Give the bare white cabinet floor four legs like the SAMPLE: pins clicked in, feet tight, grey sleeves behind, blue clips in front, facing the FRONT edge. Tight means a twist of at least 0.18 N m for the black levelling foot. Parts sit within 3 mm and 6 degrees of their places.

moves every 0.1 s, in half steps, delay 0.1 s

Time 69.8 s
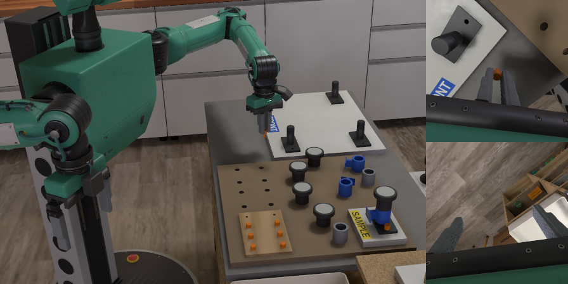C529 R434657456500600500546500589110e343613473 L532715655500600500417500445013e507652745

L522500604
L522500604
L522500604
L522500604501500498500
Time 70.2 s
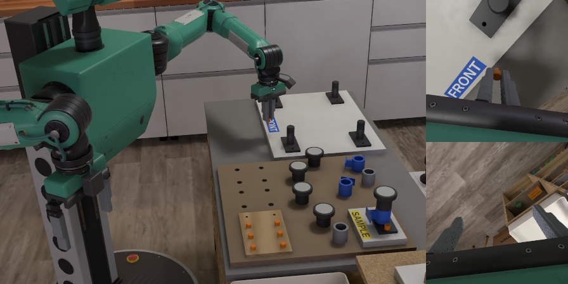C529 R434657456500600500546500589110e343613473 L537715678500600500417499445013e488648756

L522502604e439492523
L522502604e440496522
L522502604
L521502606
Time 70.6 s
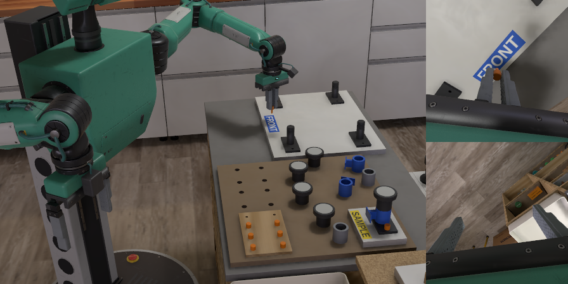C529 R434657456500600500546500589110e343613473 L542716701500600500417500445013e473646762

L520502600
L518504590
L516506575e485502503
L512506557
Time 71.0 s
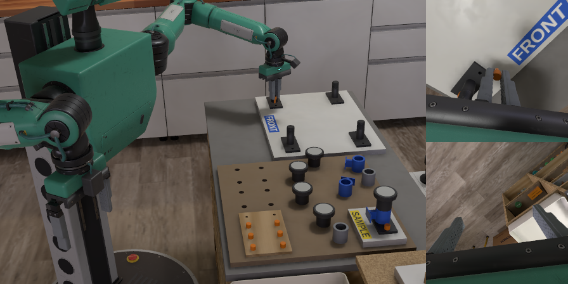C529 R434657456500600500546500589110e343613473 L547717723500600500417499445013e465643764

L506504535
L501500514
hold
hold
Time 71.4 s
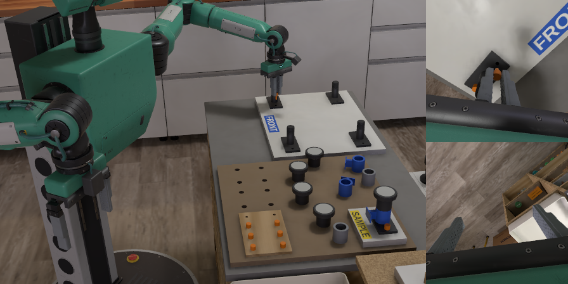C529 R434657456499600500546500589110e344613473 L549718731500600500417500445013e464644764

hold
hold
L498500499
L497500496
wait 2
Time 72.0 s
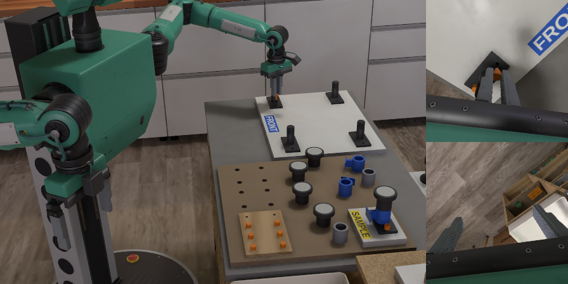C529 R434657456499600500546500589110e344613473 L548718730500600500417500445013e464644764

hold
L496510503
L496520503
L497522501
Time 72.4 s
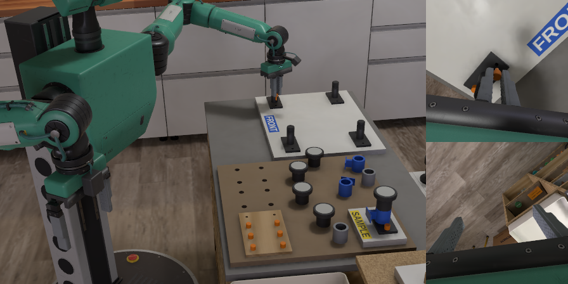C529 R434657456499600500546500589110e344613473 L548719730500600500417500445013e464644764

L497522501
L497522501
L497520501
L497522501
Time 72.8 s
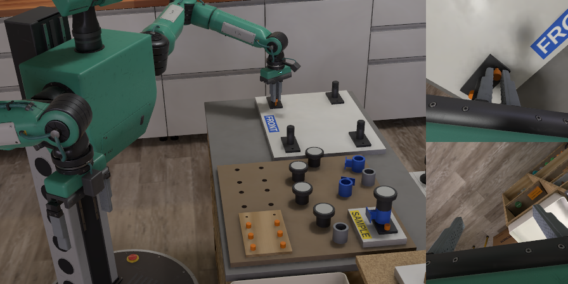C529 R434657456499600500546500589110e344613473 L548725731500600500417500445013e465644764

L497526501
L497526501
L497528501
hold
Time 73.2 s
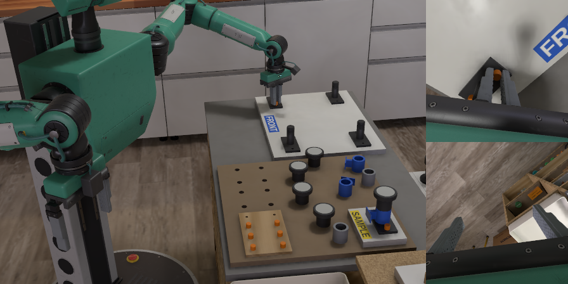C529 R434657456500600500546500589110e344613473 L548727731501600500417501445013e466643764

hold
L496506500
L496496500e497506501
L496494500
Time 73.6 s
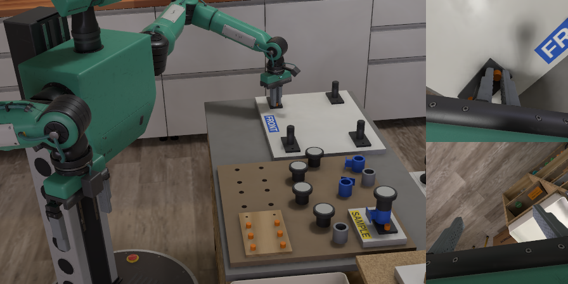C529 R434657456500600500546500589110e344613473 L548729731501600500417501445013e467643764

hold
hold
hold
L496496500500500500521
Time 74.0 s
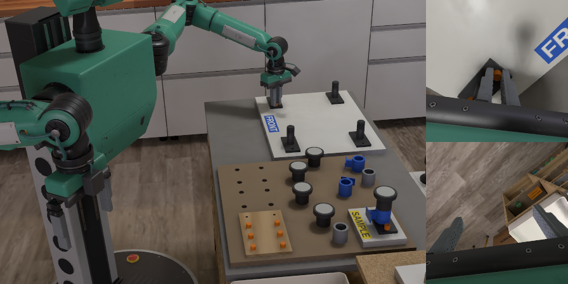C529 R434657456499600500546500589110e343613473 L548729731500600500417500445013e466644764

L496498500
hold
L500494500
L499474497
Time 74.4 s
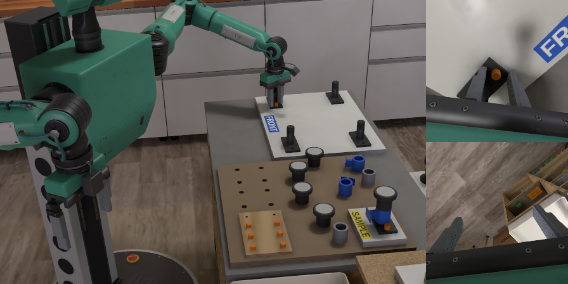C529 R434657456500600500546500589110e343613473 L548728731500600500417500445034e466644764

L499452490
L494438465
L492438436
L490448412e523512497
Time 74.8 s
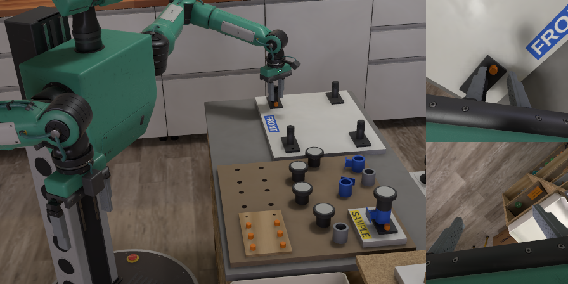C529 R434657456499600500546500589110e344613473 L548720727500600500417500445034e465643764

L490460398
L489470393
L487480392
L486486389
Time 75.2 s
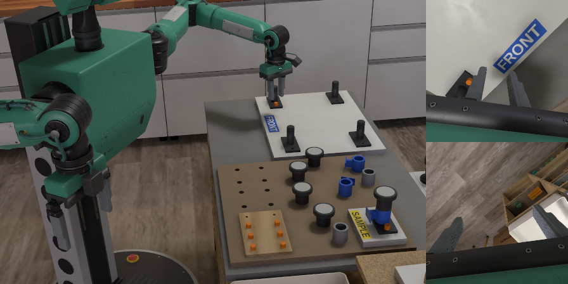C529 R434657456499600500546500589110e343613473 L546711706501600500417501445034e472645762

L487492388499500502500
L486496389
L488498390
L488498390
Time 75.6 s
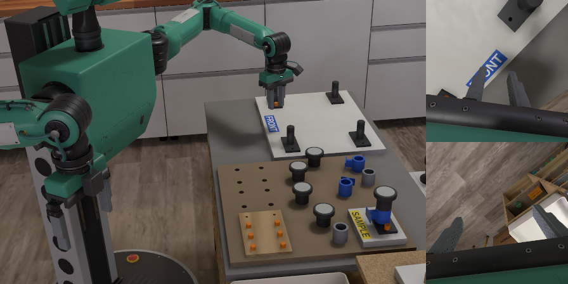C529 R434657456499600500546500589110e343613473 L543709682500600500417500445034e488648756

L487498388
L487500388e592514432
L488500390e589508426
L488498390
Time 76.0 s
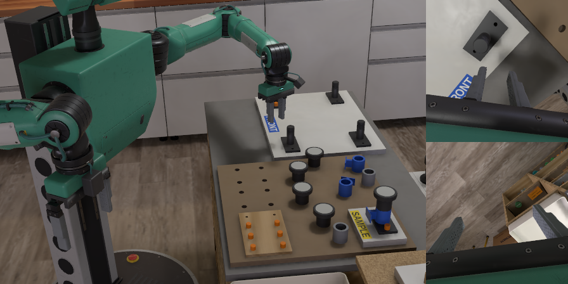C529 R434657456499600500546500589110e343613473 L541709657500600500417500444034e508652744

L486498389
L488500390
L488500390
L488500390
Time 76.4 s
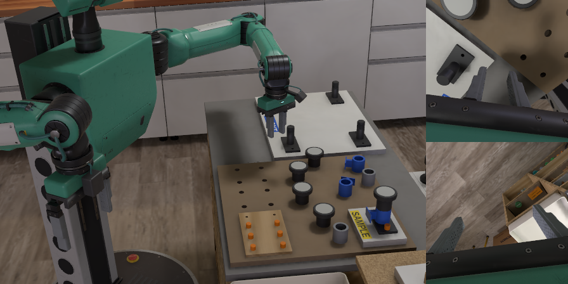C529 R434657456499600500546500589110e343613473 L539709633500600500417500444034e526654725

L488502390
L488504390
L488504390
L487506392e531506387
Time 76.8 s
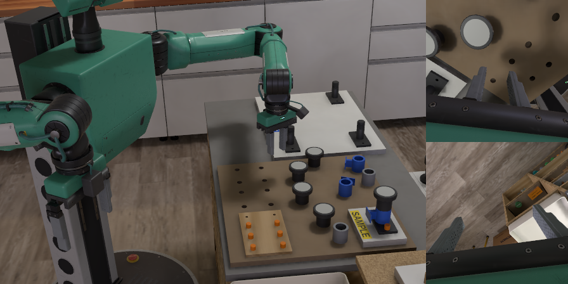C529 R434657456499600500546500589110e343613473 L537709608500600500417500444034e538657701

L487506392e524502387
L488508390
L490510391
L489512393
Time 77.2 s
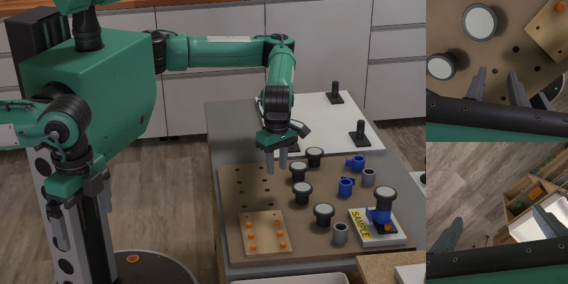C529 R434657456499600500546500589110e343613473 L534711583500600501417500444034e544658676

L488514395
L490518403
L492522415
L494524437
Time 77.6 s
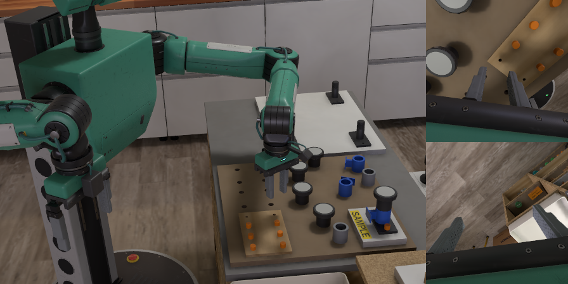C529 R434657456500600500546500589110e343613473 L532714560500600501417500444034e543661652

L496522461
L500512484
hold
hold
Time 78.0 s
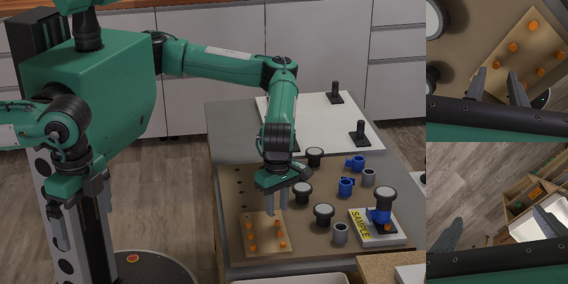C529 R434657456500600500546500589110e343613473 L531719550500600501417500444034e541663643

hold
hold
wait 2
L499498506
hold
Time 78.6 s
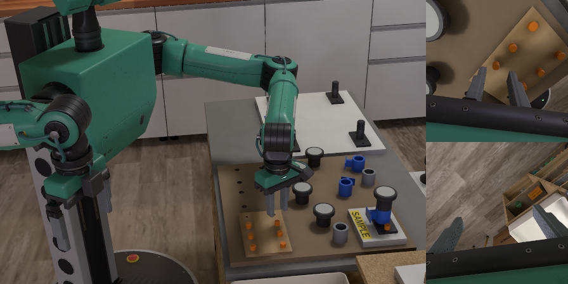C529 R434657456500600500546500589110e343613473 L531719550500600500417500445034e541663643

hold
hold
L499512502
L499528502
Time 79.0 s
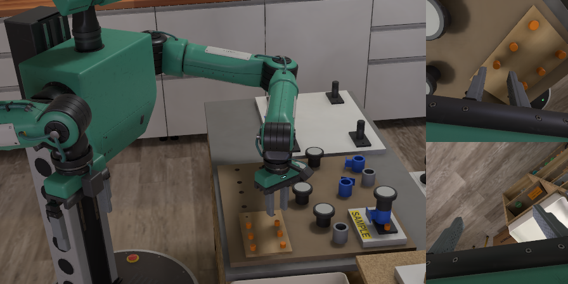C529 R434657456500600500546500589110e343613473 L531719550500600500417500445034e541663643

L499536502
L501534503
L498526503
L498518503
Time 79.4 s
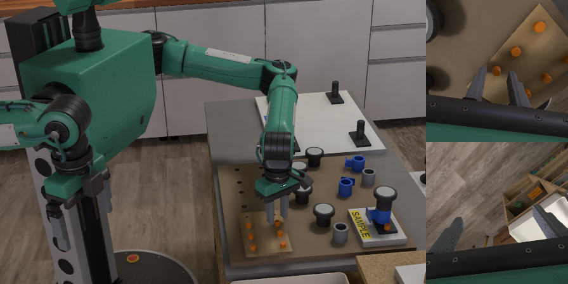C529 R434657456500600500546500589110e343613473 L531726550500600500417500445034e540667643

L499508502
hold
hold
hold
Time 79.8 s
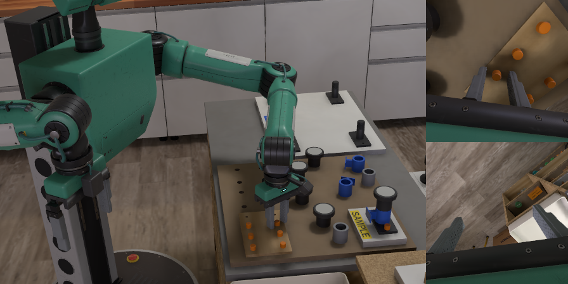C529 R434657456500600500546500589110e343613473 L531729550500600500417500445034e540668643

L499498502500500500466
hold
hold
hold
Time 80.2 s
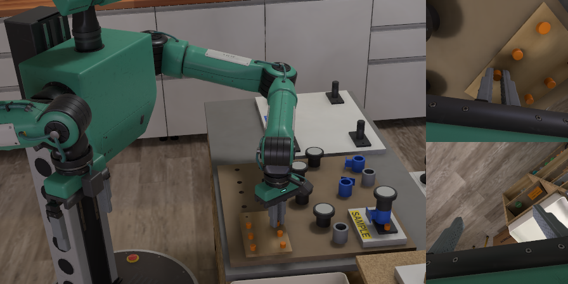C529 R434657456500600500546500589110e343613473 L531729550500600500417500445013e540668643

L501486503
L501464503
L504442514
L509428533
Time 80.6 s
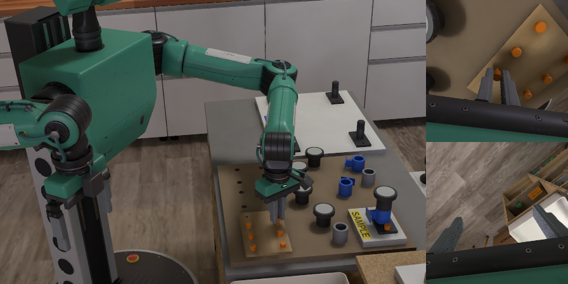C529 R434657456500600500546500589110e343613473 L531724550500600500417500445013e540666643

L519428556
L526436576
L531446588
L534456595
